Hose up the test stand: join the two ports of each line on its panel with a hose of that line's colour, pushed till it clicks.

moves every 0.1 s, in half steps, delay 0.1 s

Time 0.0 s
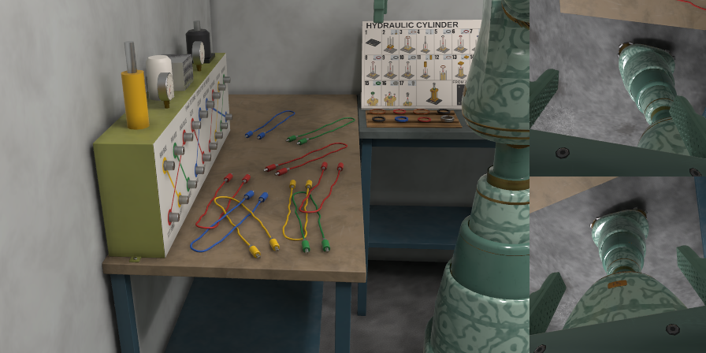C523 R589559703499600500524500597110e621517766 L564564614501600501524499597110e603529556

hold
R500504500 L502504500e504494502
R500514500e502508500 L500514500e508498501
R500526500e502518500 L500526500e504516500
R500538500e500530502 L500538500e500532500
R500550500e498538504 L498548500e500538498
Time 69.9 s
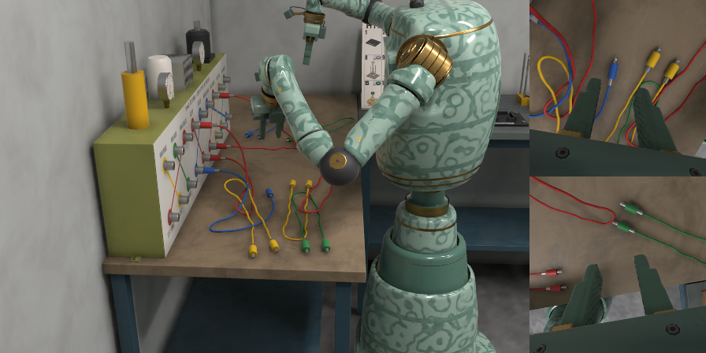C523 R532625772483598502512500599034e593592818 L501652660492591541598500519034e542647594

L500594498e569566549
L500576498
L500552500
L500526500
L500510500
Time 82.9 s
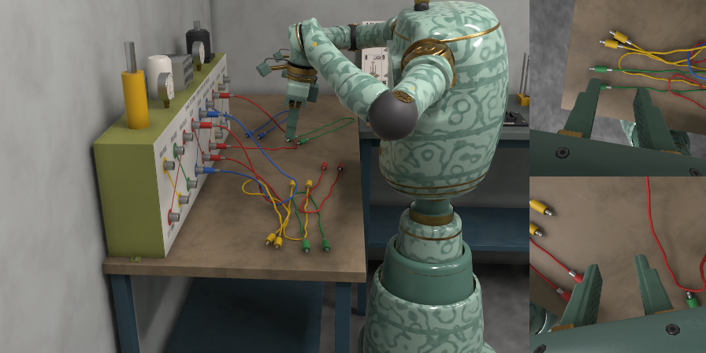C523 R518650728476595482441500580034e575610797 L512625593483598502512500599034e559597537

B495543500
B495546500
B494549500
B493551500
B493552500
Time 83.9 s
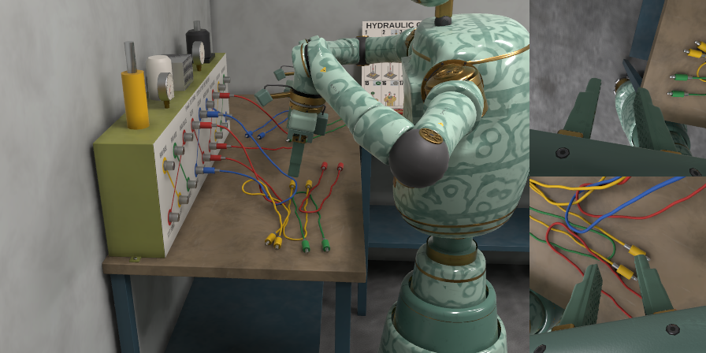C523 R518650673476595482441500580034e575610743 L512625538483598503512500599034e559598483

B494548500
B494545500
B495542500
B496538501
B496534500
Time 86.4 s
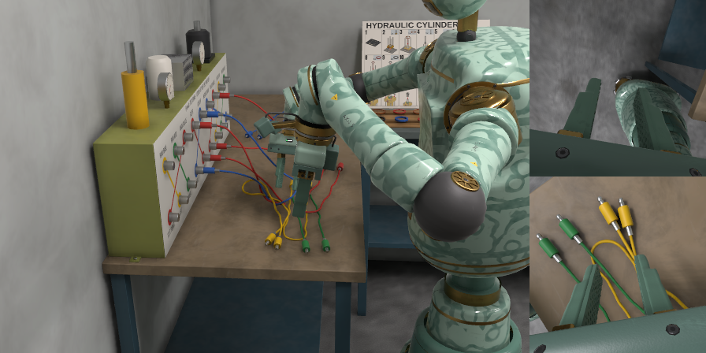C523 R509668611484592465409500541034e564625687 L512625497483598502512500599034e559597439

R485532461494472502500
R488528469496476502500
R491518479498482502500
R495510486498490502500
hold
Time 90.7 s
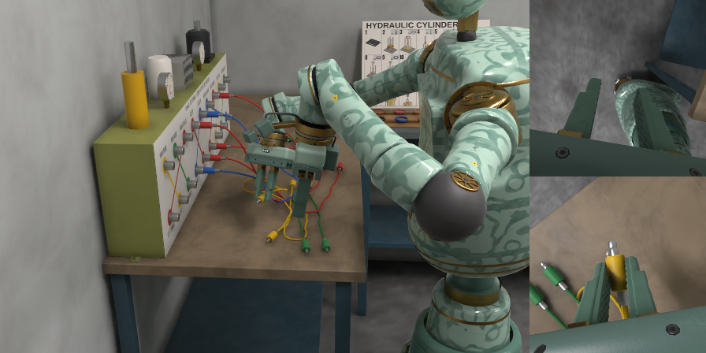C523 R493670605478591464415500553017e555629676 L512625497483598502512500599034e559598439

R460484525500554500500
R462484526500554500500
R460484525500552500500
R460484527500552498500
R462482526500554500500
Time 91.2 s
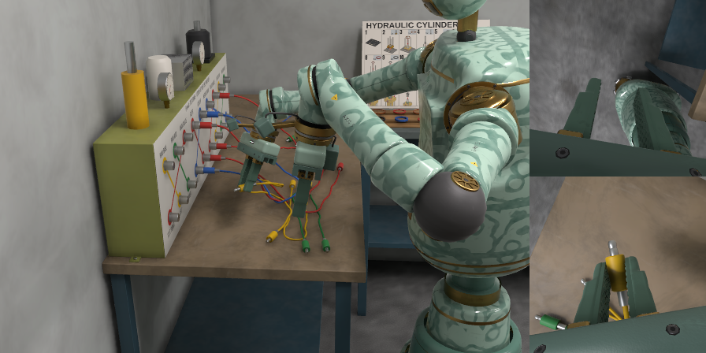C523 R482665612463590479452500588017e552626675 L512625497483598502512500599034e559597439

R464484528502554500500
R462490528502552500500
R458498527500550500500
R454520521500540500500
R455544515500526500500
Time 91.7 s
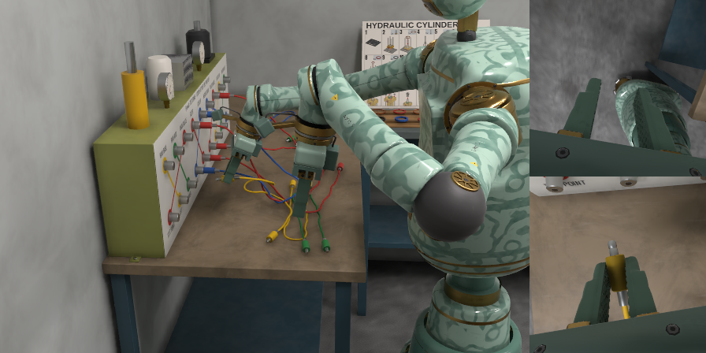C523 R471662620458591500500500600017e546622669 L512625497483598502512500599034e559597439

R461556509500512500500
R468556506
R478544503
R486530499
R494514500
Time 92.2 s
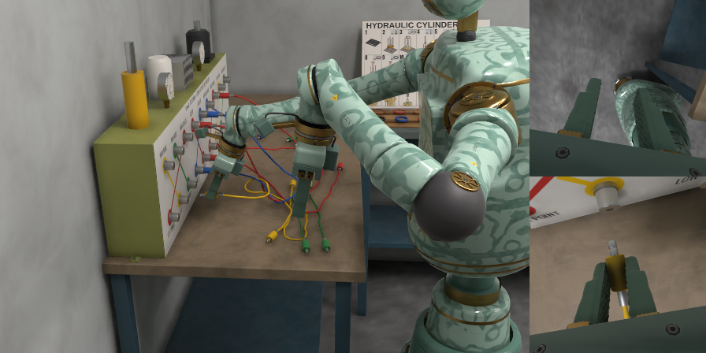C523 R461676622459591506513500599017e543626661 L512625497483598502512500599034e559598439

R498504500
hold
hold
R492502503500500504500
R482504507500500506500
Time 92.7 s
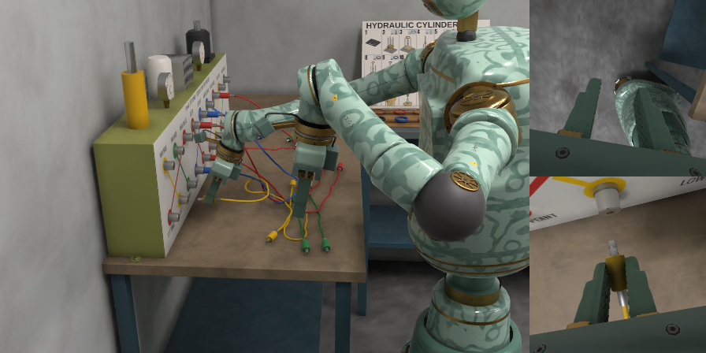C523 R460678623458591505512500599017e543627660 L512625497483598502512500599034e559597439

R476504506500500506500
R474502506502500506500
R478502505
R482500501500500502500
R486498501
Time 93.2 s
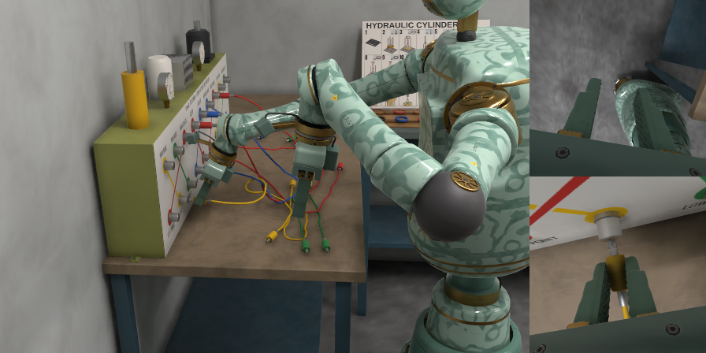C523 R453679624454589506512500599017e542627657 L512625497483598502512500599034e559597439

R488498501
R490498501
hold
hold
hold
R492498501
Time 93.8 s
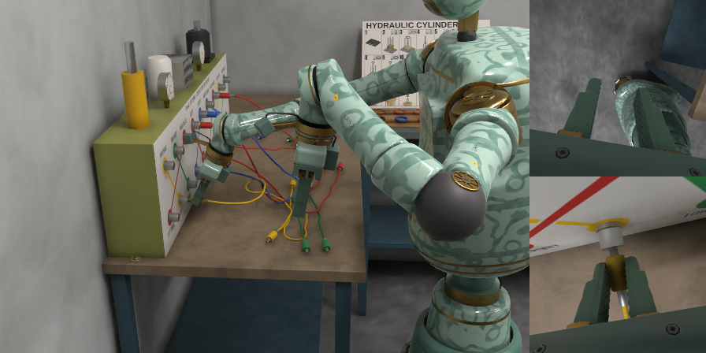C523 R452679624454589506512500599017e541626655 L512625497483598502512500599034e559598439

R488498501
R482498503
R476498502
R474498502
R478498503
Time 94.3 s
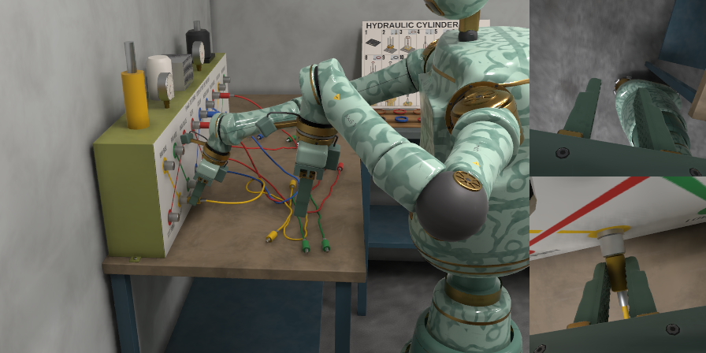C523 R450679625456590506512500599017e540625652 L512625497483598502512500599034e559597439

R478498503
hold
R484498503
R490498501
R496498500
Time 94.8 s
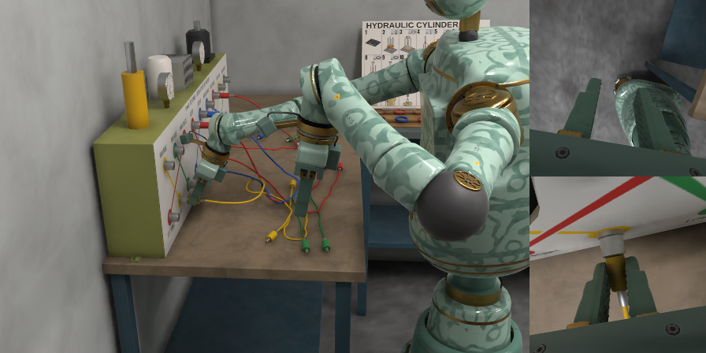C523 R450679625456589506512500599017e539625652 L512625497483598503512500599034e559598439

R500498500
R502498498
hold
hold
R500498498500500502517
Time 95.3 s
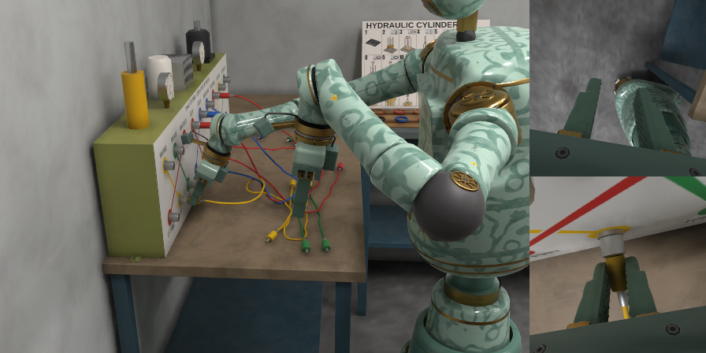C523 R450679625454589506512500599017e540626654 L512625497483598502512500599034e559597439

hold
hold
R502500502
R502498502
R506488500
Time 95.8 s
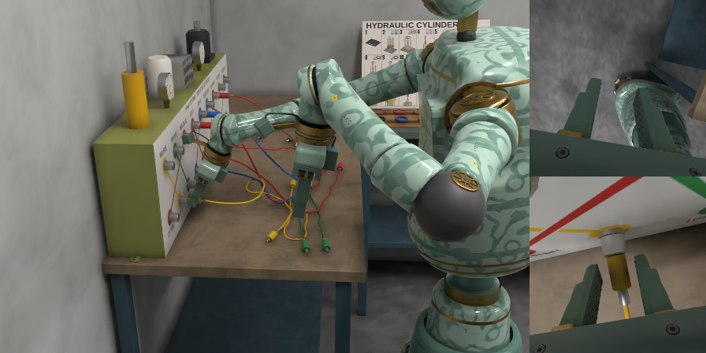C523 R450679624454588506512500599034e540626654 L512625497483598502512500599034e559597439

R514474499
R524454498
R530434498
R528416498500498500500
R526414496500492498500
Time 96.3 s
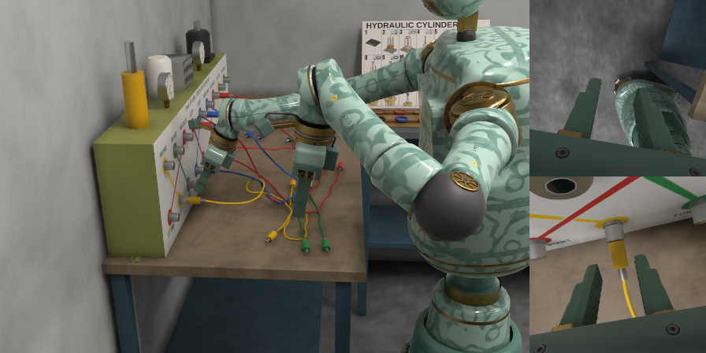C523 R455667624453588506512500599034e542624659 L512625497483598503512500599034e559598439

R541446489500474498500e509478539
R559488482500456498500
R567516480500448498500
R569528481500446498500
R571532481500446496500
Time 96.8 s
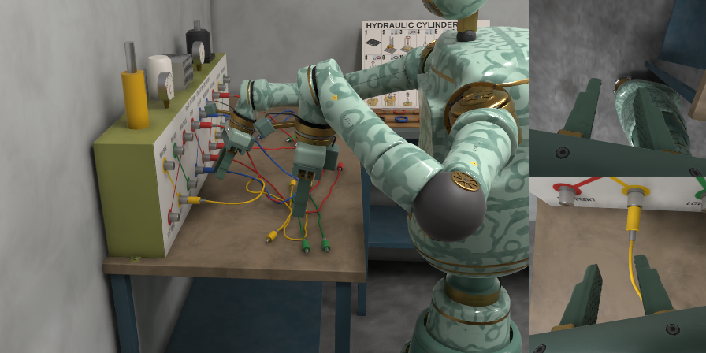C523 R469660620455589491479500598034e547622671 L512625497483598503512500599034e559598439

R572532479500446496500
R572532479500446498500
R573532481502448498500
R573532481502448498500
R573532481500448498500
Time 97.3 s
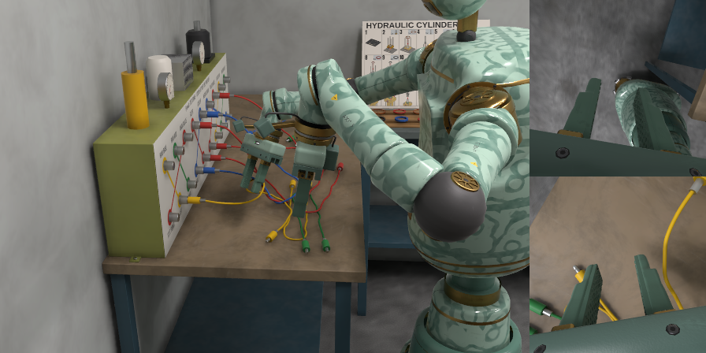C523 R490670613468590470431499572034e559628681 L512625497483598503512500599034e559598439

R567528484500452498500
R557524488502458498500
R541518491502470498500
R524510494500482500500
R512506497
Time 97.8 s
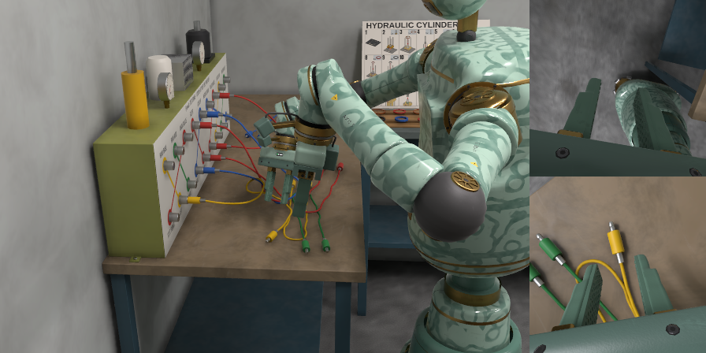C523 R503675610480591463411500546034e563630683 L512625497483598503512500599034e559598439

hold
R500498500500500498500
R500498500
hold
R500502500
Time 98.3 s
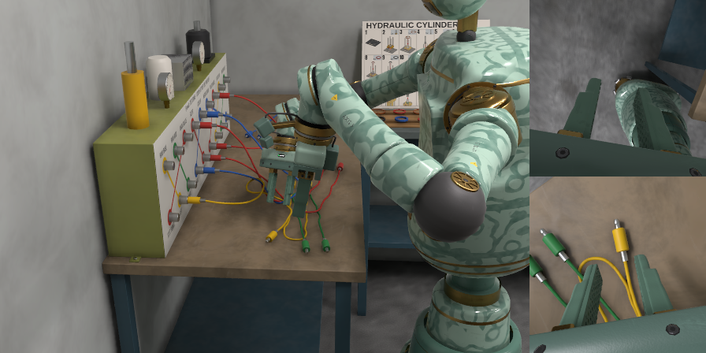C523 R504676610482591462410500544034e564630683 L512625497483598502512500599034e559598439

R498510496
R495522490
R487544481500498500500
R482562473
R484566475
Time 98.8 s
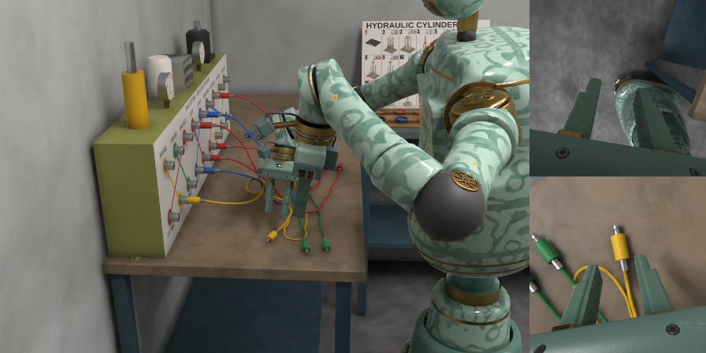C523 R501685606482591462410501543034e562635678 L512625497483598502512500599034e559598439

R487558479500500502500
R493546487
R496530494
R498514496
R500504498
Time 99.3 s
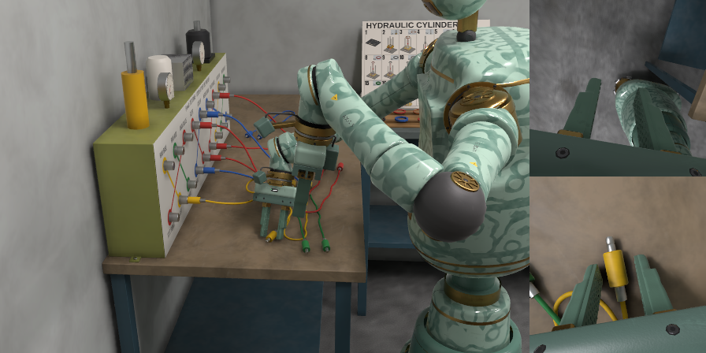C523 R499696603482591462410500543033e562640673 L512625497483598502512500599034e559598439

R500504498500500500467
hold
R502504498
hold
hold
hold
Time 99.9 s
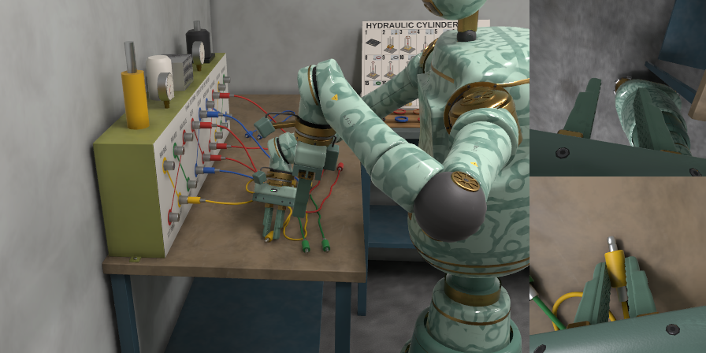C523 R499696603481591462410500543016e562640673 L512625497483598502512500599034e559598439

R504492502
R506478504
R505450510
R505428512
R503418514500504500500
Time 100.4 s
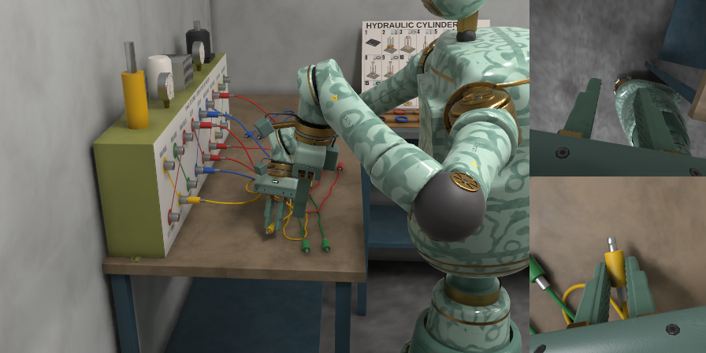C523 R500688604481591462410500543016e562638676 L512625497483598503512500599034e559598439

R495412510500512498500
R478414501500526498500
R462420491500540498500
R455428487500548500500
R451436485500550500500
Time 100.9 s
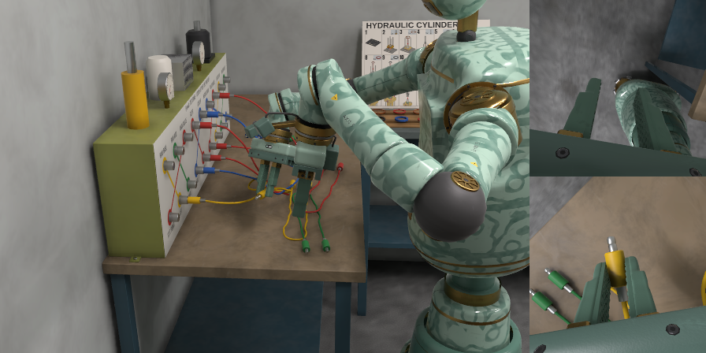C523 R494666605473591467423500564016e556627678 L512625497483598502512500599034e559598439

R449440483500552500500
R451440483500552500500
R451440485502552500500e455460453
R451440485500554500500
R453440485500554500500
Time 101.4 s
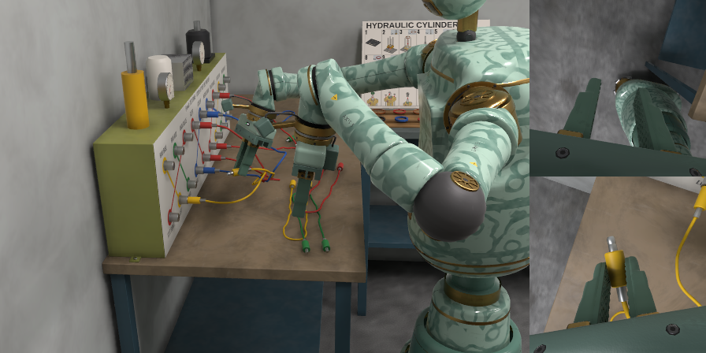C523 R480649600461591484462500593016e543616668 L512625497483598502512500599034e559597439

R453444485500552500500
R445452486500550500500
R441470488500546500500
R440500494500532500500
R446528500500516502500
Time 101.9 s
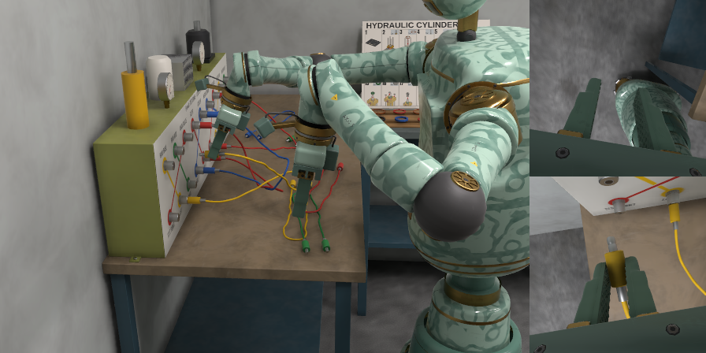C523 R465637597458591504508500600016e533603652 L512625497483598502512500599034e559597439

R462534503
R478526503
R492514501
hold
hold
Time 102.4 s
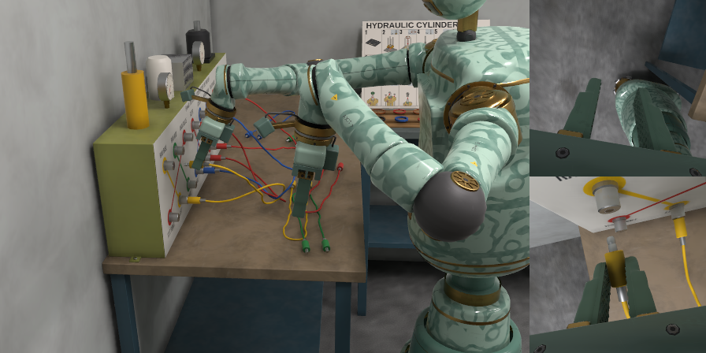C523 R457644598458590505512500599016e532605645 L512625497483598502512500599034e559597439

R500500502
hold
hold
hold
R494500502
R484502505500502502500
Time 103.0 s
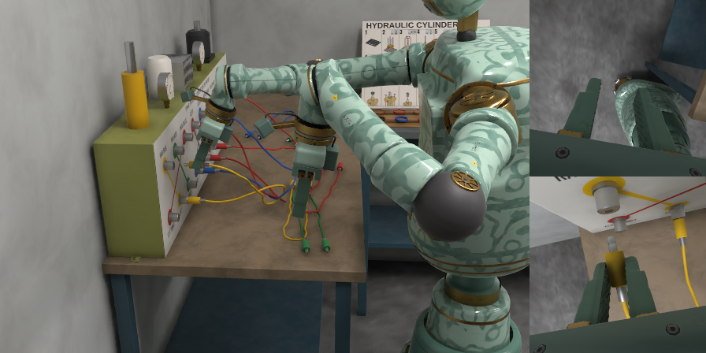C523 R457644598458591505512500599016e532605645 L512625497483598502512500599034e559597439

R478502505
R478502505
R480500505500500502500
R484500503
R486498501
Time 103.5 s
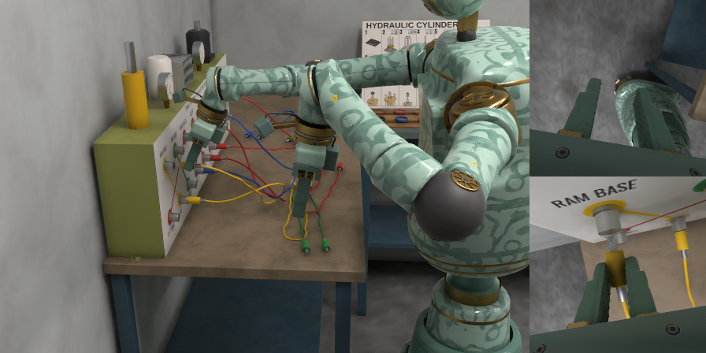C523 R452645599457590506512500599016e531605641 L512625497483598502512500599034e559597439

R488498501
hold
hold
hold
hold
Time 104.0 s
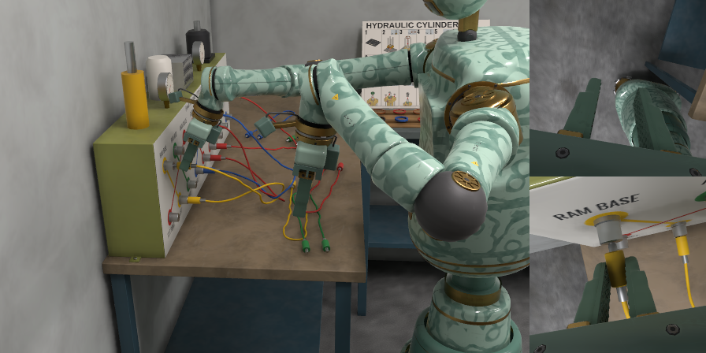C523 R450645599457590506513500599016e531605639 L512625497483598502512500599034e559597439

R492498501
R486498501
R482498503
R478498503
R474498504
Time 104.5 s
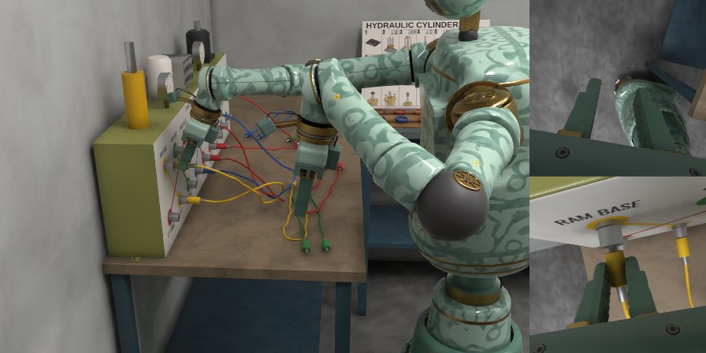C523 R449645600459591505512500599016e530604637 L512625497483598502512500599034e559597439

R472500504
hold
hold
R486498503
R492498501
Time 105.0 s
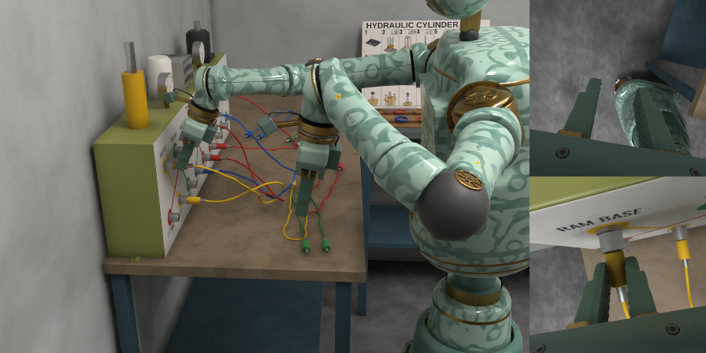C523 R448645600459591506512500599016e530603635 L513625497482598502512500599034e559597439

R498498500
R502498500
R504498500
hold
hold
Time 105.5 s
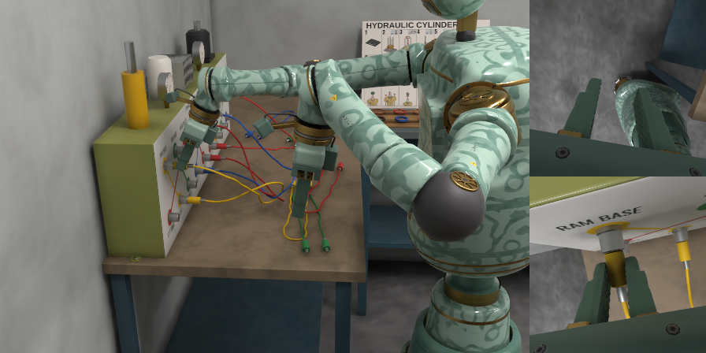C523 R448645600457590506513500599016e530604638 L511625497483599502512500599034e559597439

R504498498500500500518
hold
hold
hold
R500498502
R506488500
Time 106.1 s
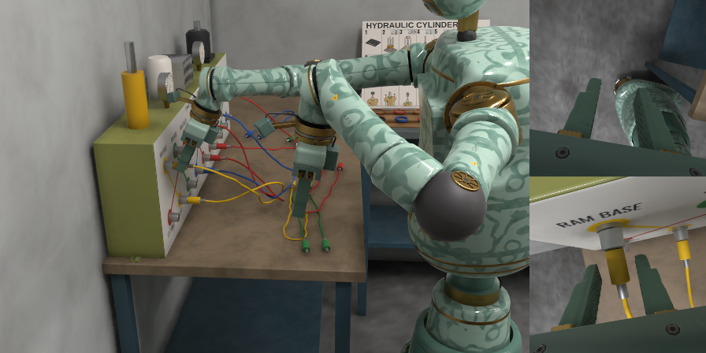C523 R448645599457590506512500599034e530604638 L512625497483598502512500599034e559597439

R514474499
R522452497
R528430498
R528416498500496500500
R528416498500488500500
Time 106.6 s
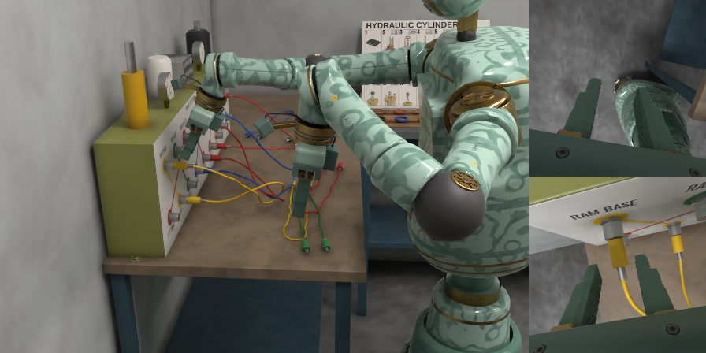C523 R453633599456590505512500599034e530598643 L512625497483598503512500599034e559597439

R544462497500472500500
R562518498500456498500
R570550501500448498500
R572558499500446500500
R572560497500446500500
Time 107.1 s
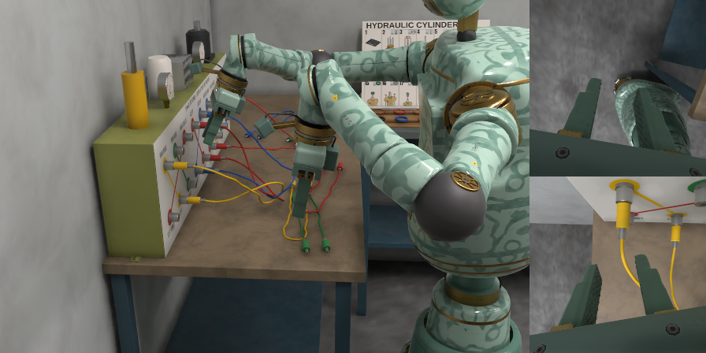C523 R465630598457590492482500598034e534603655 L512625497483598503512499599034e559597439

R572562497500446498500
R574564497500446498500
R574562497500446498500
R574562497500446498500
R574562497500446500500
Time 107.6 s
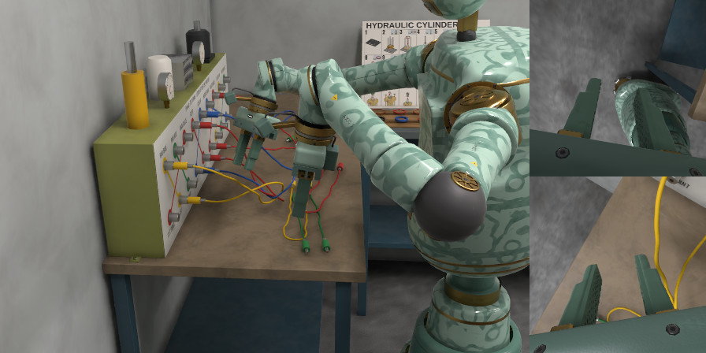C523 R485647597466590473437500577034e544618668 L512625497483598503512499599034e559597439

R576562499500446500500
R576560501500446498500
R574560501500446498500
R572560501500448500500
R570556501500452500500
